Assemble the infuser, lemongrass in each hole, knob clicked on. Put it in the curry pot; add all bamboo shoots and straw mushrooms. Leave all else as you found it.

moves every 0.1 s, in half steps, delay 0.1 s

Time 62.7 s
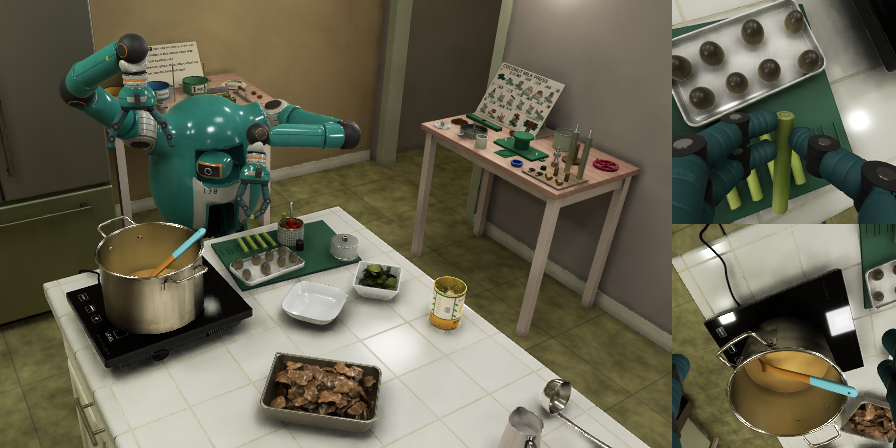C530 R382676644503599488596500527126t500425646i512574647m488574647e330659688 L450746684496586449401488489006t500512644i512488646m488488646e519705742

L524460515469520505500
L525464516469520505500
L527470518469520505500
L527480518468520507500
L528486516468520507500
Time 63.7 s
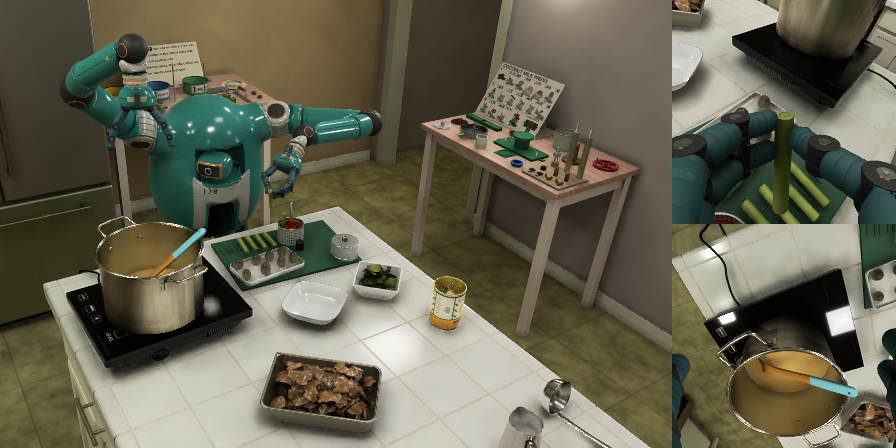C530 R382676645503599488596500527126t500425646i512574647m488574647e330659688 L465732692462541417408485535006t500512644i512488646m488488646e540713790

L528488516468520507500
L527490515469520505500
L528488513469520505500
L527490515469518508500
L525490514471518507500
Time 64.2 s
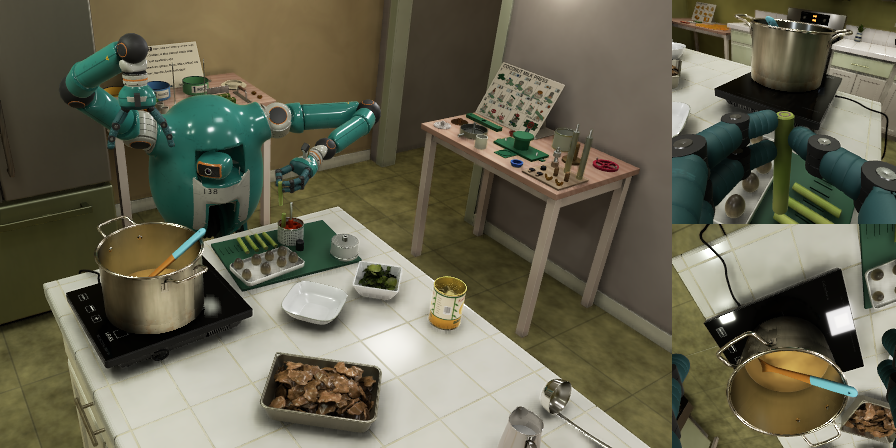C530 R382676645503599488596500527126t500425646i512574647m488574647e330660688 L471729696446517417416493553006t500512644i512488646m488488646e540711809

L519492508478514505500
L512494505486508504500t500490496i500509496m500510496
L505496504493504502500
hold
hold
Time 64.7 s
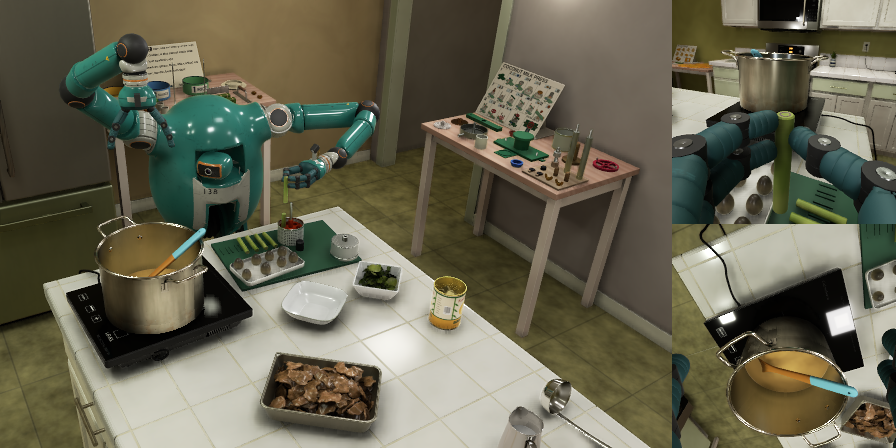C530 R382676644503599488596500527126t500425646i512574647m488574647e330660688 L476727699437500422422500563006t500512645i512488646m488489646e539713813

hold
L501514498
L501528498
L501544498501500498500
L501556498
L501560498
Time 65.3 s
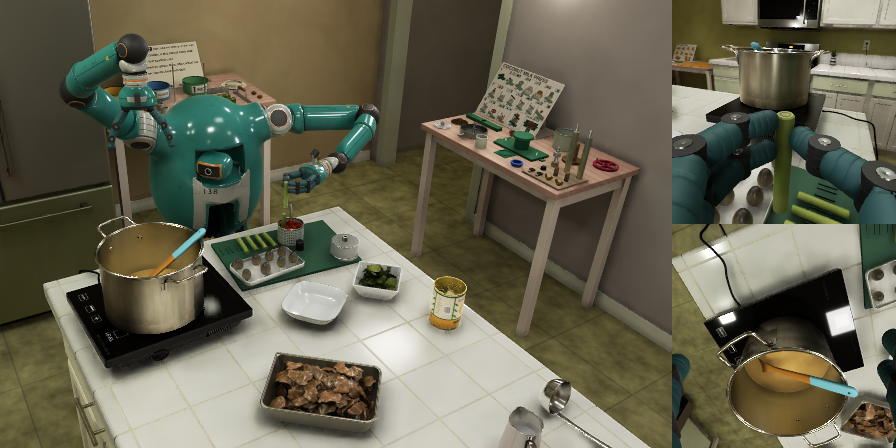C530 R382676644503599488596500527126t500425646i512574647m488574647e330660688 L476733699437501422422500563006t500512645i512489646m488489646e540716812

L501560498
L500550500
L500540500
L500528500e500510494
L500516500
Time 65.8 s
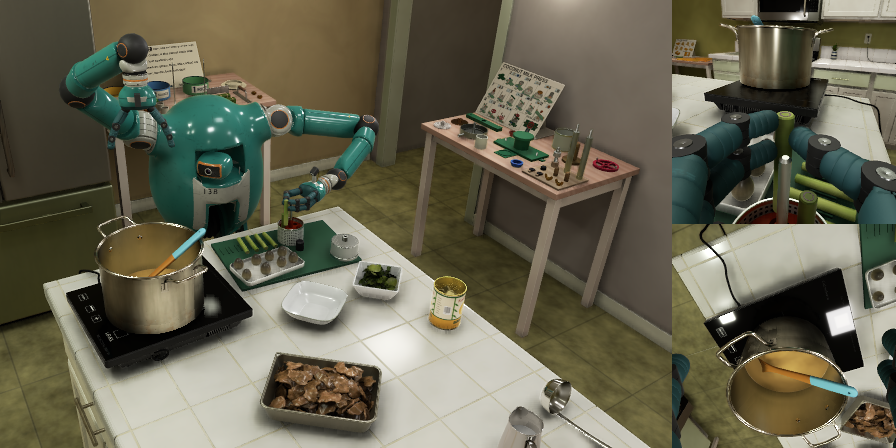C530 R383676645503599488596500527126t500425646i512574647m488574647e330660688 L476748699437501422422500563006t500512645i512489646m488489646e540726811

L501506498
hold
L500500500
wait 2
L502504501
L503508503
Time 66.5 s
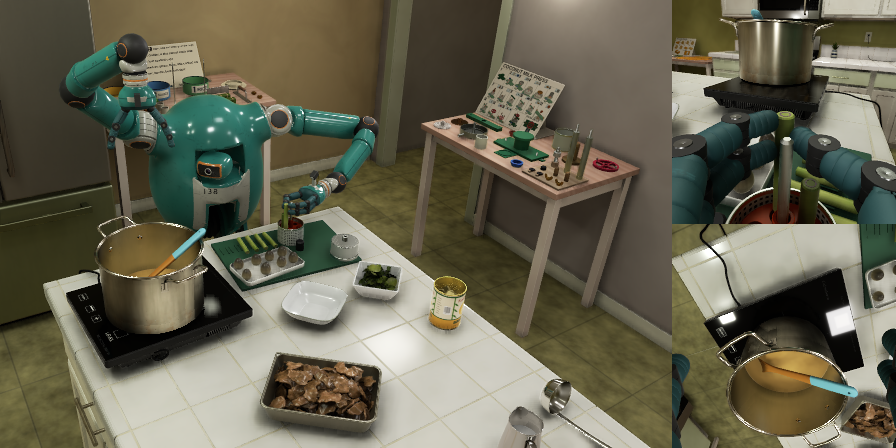C530 R382676644503599488596500527126t500425646i512574647m488574647e330660688 L476750698437501422422500563006t500512645i512489646m488489646e540726810

L502512501
L500514500
L500516500
L500516500
L500510500
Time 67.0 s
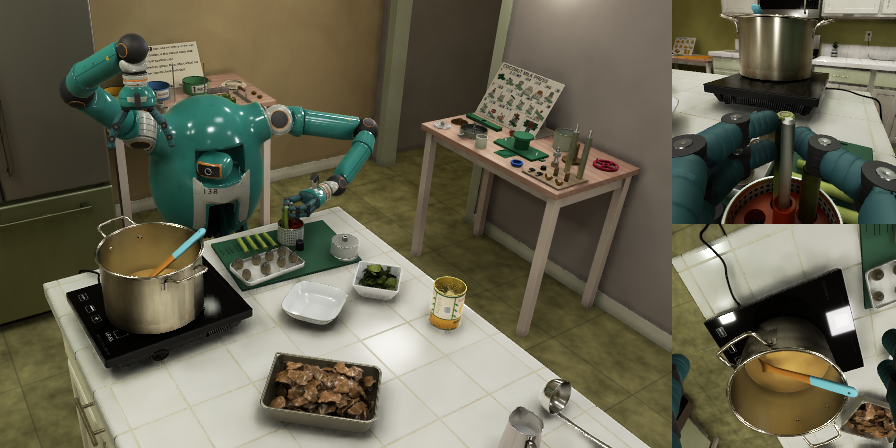C530 R382676644503599488596500527126t500425646i512574647m488574647e331660688 L476753699437501422422500563006t500512645i512489646m488489646e539728810

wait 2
Lt500492497i500506498m500507498
Lt500497499i500502499m500502499
Lt500501500i500499500m500499500
Lt500502500i500498500m500498500
Lt500503500i500497500m500498500
